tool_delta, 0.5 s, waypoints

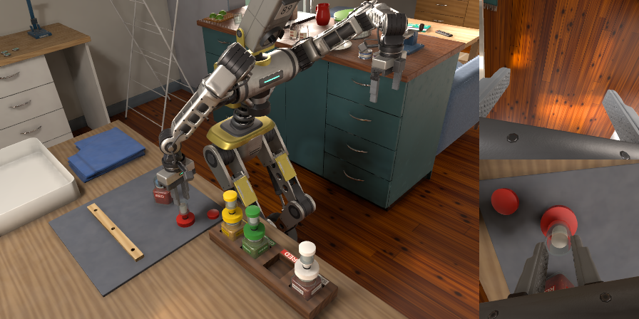R -243 789 977, 0 100 0, -65 0 -76, 28. L 413 563 1166, 0 100 0, 76 0 65, 110. Base. Camera 894, -4 56 83, 100 8 0

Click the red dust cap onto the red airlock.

R543442499500500475526 L500500500 B500500500
